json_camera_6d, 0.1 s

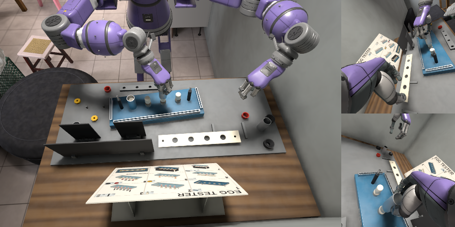R -35 -108 786, -1 50 87, 75 57 -32, 29, tips 15 25 124, 24 69 125, 6 68 125, -10 41 59. L 288 -82 697, -1 50 87, 82 -49 29, 34, tips 15 -22 125, 23 -72 126, 6 -71 125, -10 -40 66. Base. Camera 797, 1 -49 -87
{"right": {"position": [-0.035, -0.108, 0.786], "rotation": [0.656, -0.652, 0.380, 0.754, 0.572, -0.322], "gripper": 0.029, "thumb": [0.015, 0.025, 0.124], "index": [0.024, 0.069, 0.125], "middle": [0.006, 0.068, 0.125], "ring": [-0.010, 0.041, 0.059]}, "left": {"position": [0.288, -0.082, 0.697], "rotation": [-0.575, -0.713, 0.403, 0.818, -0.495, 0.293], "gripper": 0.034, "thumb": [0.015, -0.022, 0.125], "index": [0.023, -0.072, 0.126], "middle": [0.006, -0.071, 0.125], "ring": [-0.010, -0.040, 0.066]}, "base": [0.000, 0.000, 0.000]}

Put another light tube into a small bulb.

{"right": {"position": [-0.036, -0.099, 0.802], "rotation": [0.657, -0.651, 0.380, 0.754, 0.573, -0.321], "gripper": 0.014, "thumb": [0.016, 0.030, 0.124], "index": [0.023, 0.067, 0.124], "middle": [0.006, 0.066, 0.125], "ring": [-0.010, 0.041, 0.059]}, "left": {"position": [0.288, -0.082, 0.697], "rotation": [-0.575, -0.713, 0.402, 0.818, -0.495, 0.292], "gripper": 0.034, "thumb": [0.015, -0.022, 0.125], "index": [0.023, -0.072, 0.126], "middle": [0.006, -0.071, 0.125], "ring": [-0.010, -0.040, 0.065]}, "base": [0.000, 0.000, 0.000]}
